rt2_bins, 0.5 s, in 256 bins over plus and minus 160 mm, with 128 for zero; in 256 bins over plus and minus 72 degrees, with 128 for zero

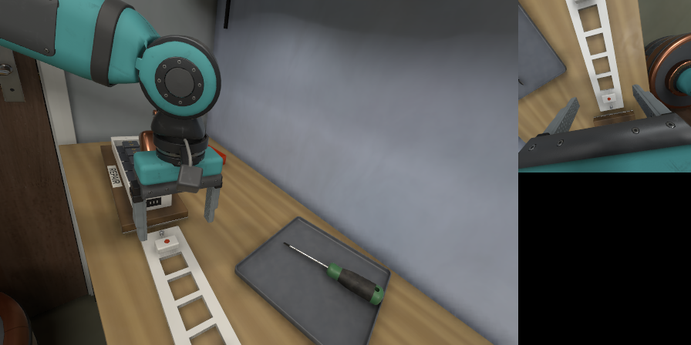R 627 -128 123, 0 1 -100, -98 -20 0, 96. Camera 584 -435 389, 43 78 -45, 90 -39 19

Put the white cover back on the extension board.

0 134 98 84 128 128 128 31
